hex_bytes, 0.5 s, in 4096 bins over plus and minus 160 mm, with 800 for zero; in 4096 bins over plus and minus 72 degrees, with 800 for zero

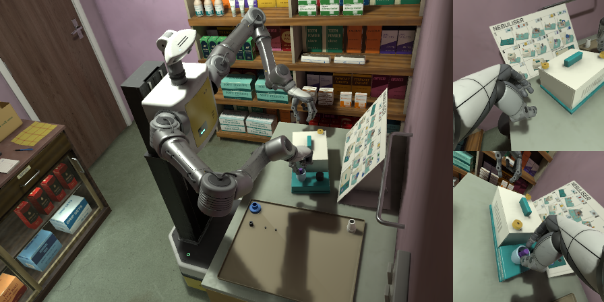R 112 1062 1069, 4 100 2, 76 -4 65, 12, tips 15 30 134, 16 70 135, 7 47 73, -11 45 66. L 172 1059 1388, -5 93 -37, -91 11 41, 31, tips 15 -27 134, 26 -74 135, 7 -74 135, -11 -44 71. Base. Camera 1168, -12 65 75, 98 18 0

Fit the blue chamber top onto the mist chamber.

85E6B269C802808742CF17EF7BD7FF8048488027F47FE8168007F3827800800800800800800B3B800800800800800800800800800800800800800800800
